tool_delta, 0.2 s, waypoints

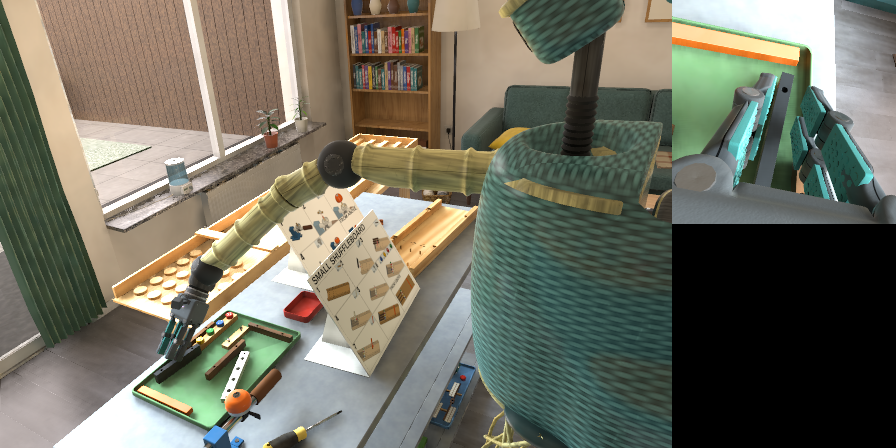R -508 858 1053, -43 71 -56, -79 0 61, 26. Base. Camera 928, -4 44 90, 100 8 0

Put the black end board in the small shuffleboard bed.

R496499502500500500500 B500500500
